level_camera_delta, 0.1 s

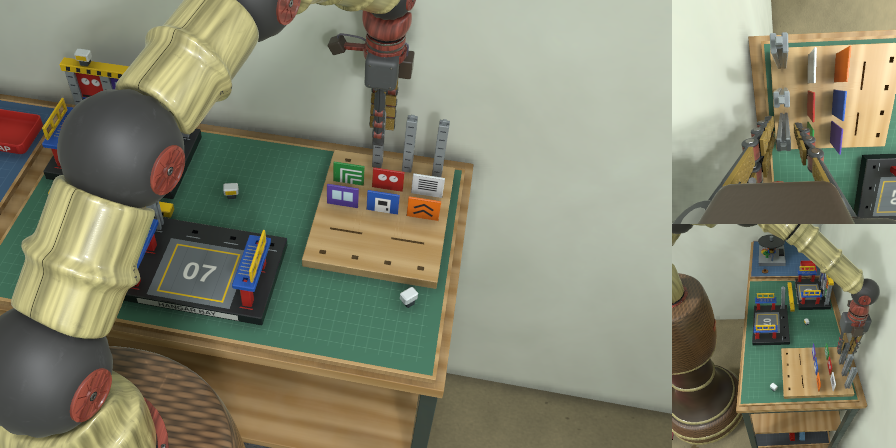R 85 966 1044, 0 100 0, -20 0 -98, 32. Base. Camera 1094, 0 76 65, 100 -1 0

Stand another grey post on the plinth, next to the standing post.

R500500500500500500476 B500500500
